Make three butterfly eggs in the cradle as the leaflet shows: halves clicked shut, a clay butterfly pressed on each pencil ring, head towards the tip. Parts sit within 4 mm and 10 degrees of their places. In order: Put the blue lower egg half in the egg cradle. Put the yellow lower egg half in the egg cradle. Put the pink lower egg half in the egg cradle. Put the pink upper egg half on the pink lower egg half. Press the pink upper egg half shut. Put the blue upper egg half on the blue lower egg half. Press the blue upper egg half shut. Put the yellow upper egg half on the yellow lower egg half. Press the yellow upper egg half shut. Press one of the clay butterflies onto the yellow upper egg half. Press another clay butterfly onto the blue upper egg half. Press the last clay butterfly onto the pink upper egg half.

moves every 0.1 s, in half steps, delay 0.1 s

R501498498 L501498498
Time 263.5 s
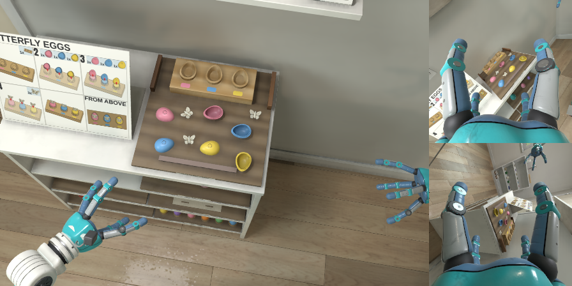C566 R609745324405530492481462591126t500427623i572500623m500572623r428500623e688774279 L453719313567524570574477437126t500573623i573500623m500427623r427500623e413769238

R501494498 L499492497
R499482497e495492501 L499482497e501490503
R499468497e489480503 L499468497e501478505
R499456497e487470502 L499458497e502466504
R499448497e489462503 L501450498e501456503
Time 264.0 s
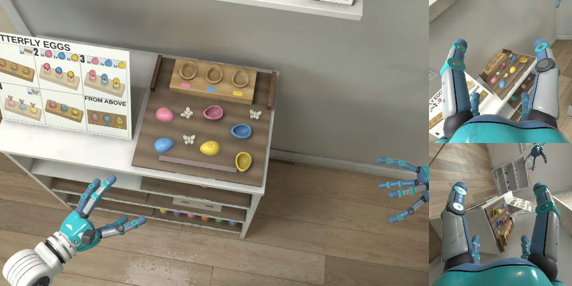C566 R609739324405530492481462590126t500427623i572500623m500572623r428500623e686770280 L453713313567523570574477437126t500573623i573500623m500427623r427500623e413764239

R501444498e491456504 L501444498e500450504
R501450498e492458502 L501448498e501454503
R500452500e493460501 L501452498e502458501
R498454499e494460499 L499454497e501460498
R498456499e495460497 L498456499e501460498
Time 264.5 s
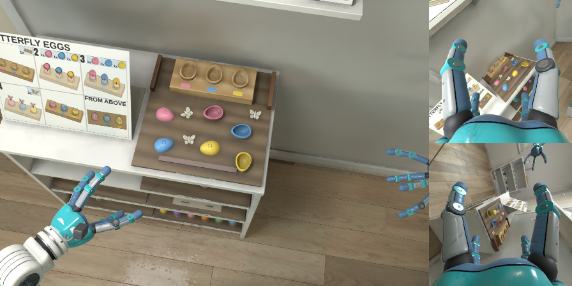C566 R609726324405530493481462590126t500427623i572500623m500572623r428500623e684758280 L453700313567524570574477437126t500573623i573500623m500427623r427500623e413751239

R501456498e495460497 L500456500e501460498
R501454498e496458500 L500454500e502458501
R500456500e496460500 L500454500e502460501
R498456499e496462500 L500456500e502460501
R498458499e494464499 L500458500e502462501
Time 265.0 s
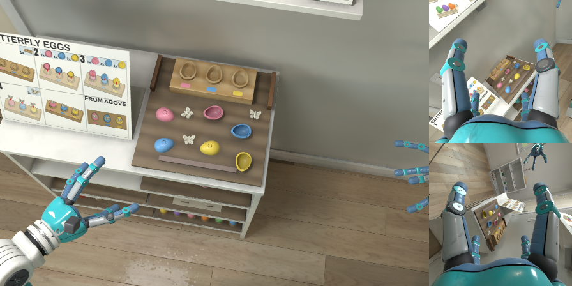C566 R609716324405530493481462591126t500427623i572500623m500572623r428500623e683749280 L453689313567524570574477437126t500573623i573500623m500427623r427500623e413742240

R501462498e494466499 L501462498e503466499
R501470498e496472495 L501470498e504474498
R500484500e495484497 L500484500
hold
hold
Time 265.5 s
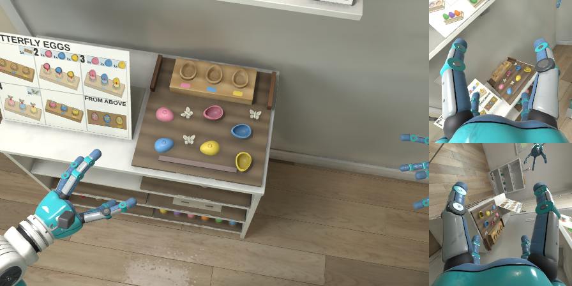C566 R609709324405530493481462591126t500427623i572500623m500572623r428500623e681741280 L453683313567524570574477437126t500573623i573500623m500427623r427500623e414734239

hold
hold
hold
B504500497
B515500488
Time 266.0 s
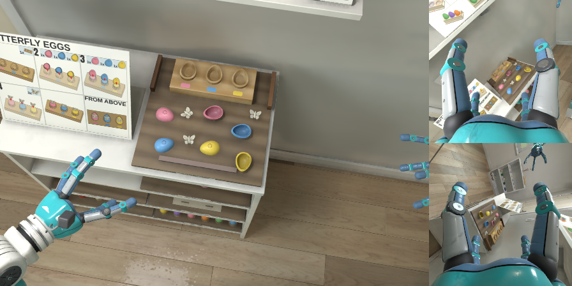C566 R609709324405530493481462590126t500427623i572500623m500572623r428500623e681741280 L453683313567524570574477437126t500573623i573500623m500427623r427500623e414733240

B529499475
R504502509 B542499463
L504500509 B552499456
B557498450
B558497450
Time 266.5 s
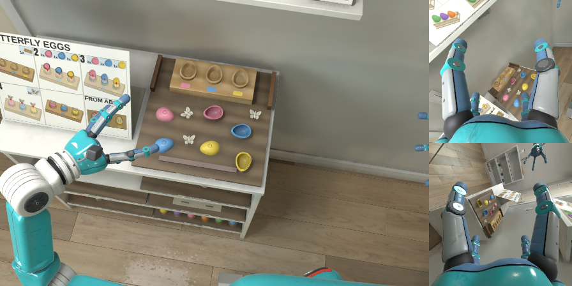C566 R621709338405530503491462592126t500427623i572500623m500572623r428500623e687741286 L465683345574524563567477429126t500573623i573500623m500427623r427500623e417733270

R503498499 B556496456
B549495465
B538494480
R497496495 B524493498
L495494488
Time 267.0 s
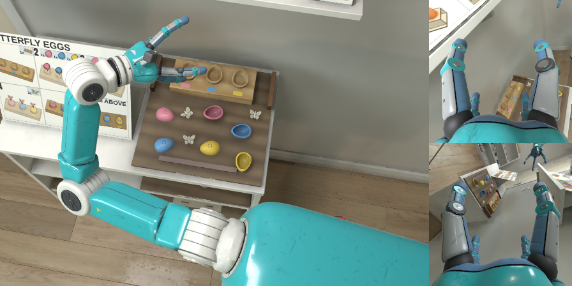C566 R642709353407530520507462592126t500427623i572500623m500572623r428500623e698741289 L489683387584524548553476419126t500573623i573500623m500427623r427500623e430733326

hold
R496494493
hold
hold
hold
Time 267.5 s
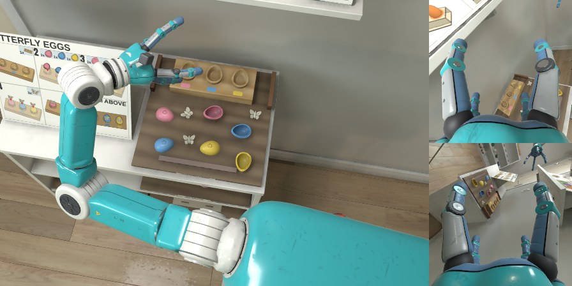C566 R639709355406530517505462592126t500427623i572500623m500572623r428500623e698741293 L486683384583524551556477421126t500573623i573500623m500427623r427500623e429734322

hold
hold
hold
hold
B500500500 E503504
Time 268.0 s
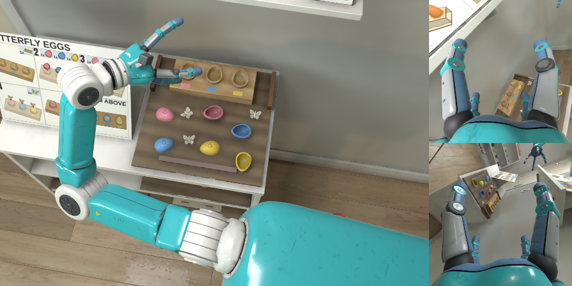C566 R639709355406530517504462592126t500427623i572500623m500572623r428500623e698741293 L485683384583524551556477421126t500573623i573500623m500427623r427500623e429733322

E516524
E535553
E552579
E559589
E550576
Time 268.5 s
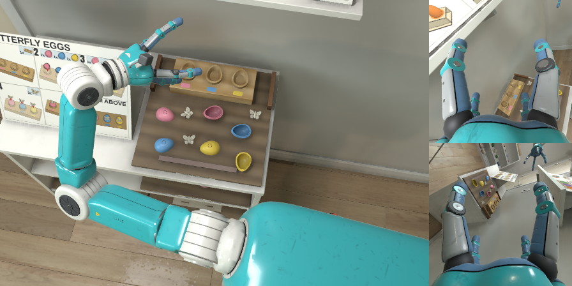C566 R639709354406530517504462592126t500427623i572500623m500572623r428500623e698741293 L485683383583524551556477421126t500573623i573500623m500427623r427500623e429733322

E532548
hold
hold
hold
hold
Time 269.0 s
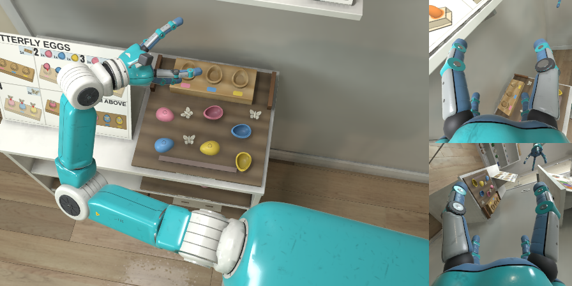C566 R639709354406530517504462592126t500427623i572500623m500572623r428500623e698741293 L485683383583524551556477421126t500573623i573500623m500427623r427500623e429733322

hold
hold
Li499500499m500501499r501500499
Li487500504m500513504r513500504
Li485500504m500517505r515500504
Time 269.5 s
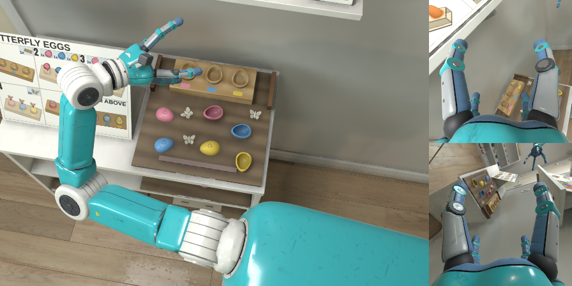C566 R639709355406530517504462592126t500427623i572500623m500572623r428500623e698741293 L485683383583524551556477421126t500573623i570500624m500430624r430500624e429733322

Li484500504m500517504r516500504
Lm500517503
Li492500500m500517501r508500500
Li494500500m500517501r506500500
Li495500499m500517499r505500499
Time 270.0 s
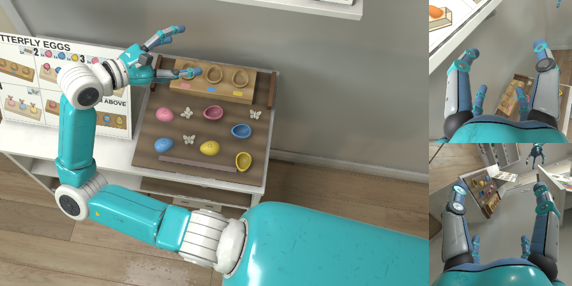C566 R639709355406530517504462592126t500427623i572500623m500572623r428500623e698741293 L485683383583524551556477421103t500573623i552500627m500456628r448500627e429733322

Li495500499m500517498r505500499
Li495500499m500517497r505500499
Li495500499m500516496r505500499
Lt500501500i495500499m500516495r505500499
Li495500498m500515494r505500498
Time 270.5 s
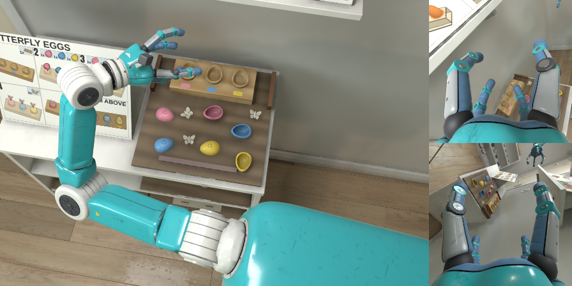C566 R639709354406530517504462592126t500427623i572500623m500572623r428500623e698741293 L485683383583524551556477421079t500573623i544500626m500481624r456500626e429733322

Lt500501499i495500498m500515493r505500498
L499496497t500501499i495500498m500514492r505500498
Lt500501500i497500499m500513492r503500499
L499496497t500501500m500513490
Lm500512490
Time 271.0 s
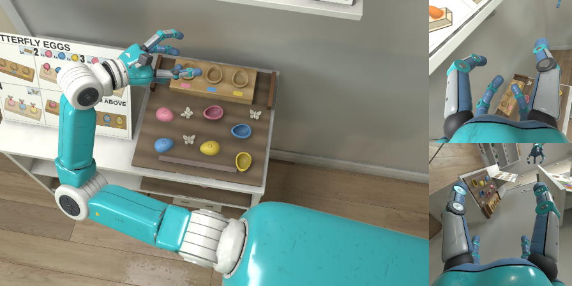C566 R639709354406530517504462592126t500427623i572500623m500572623r428500623e698741293 L485683383583524551556477421060t500575623i538500623m500501613r462500623e429733322

Lm500511489
Lm500510489
L512502496504504505500t500501500m500508491
L533508492510510514500m500507491
L558518489516518524500m500504492
